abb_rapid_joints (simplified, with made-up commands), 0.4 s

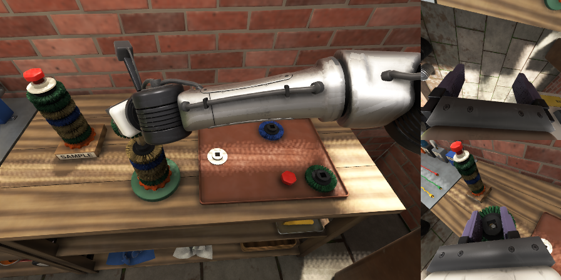R joints 116 8 -108 97 54 -39 -103, 574 146 290, 65 57 -50, 65 -76 0, 37. L joints 137 78 -100 121 118 -115 48, 330 400 346, 0 0 -100, 0 -100 0, 94. Torso joints 236. Camera 237 -5 581, 64 -4 -77, -6 -100 0
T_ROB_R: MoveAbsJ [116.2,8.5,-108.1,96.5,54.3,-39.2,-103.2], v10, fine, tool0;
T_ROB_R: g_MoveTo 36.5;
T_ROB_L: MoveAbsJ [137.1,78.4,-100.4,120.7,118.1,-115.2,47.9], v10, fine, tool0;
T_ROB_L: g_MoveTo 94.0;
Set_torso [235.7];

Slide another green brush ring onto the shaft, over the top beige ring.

T_ROB_R: MoveAbsJ [113.5,8.4,-108.4,97.3,49.9,-39.9,-100.8], v60, fine, tool0;
T_ROB_R: g_MoveTo 0.0;
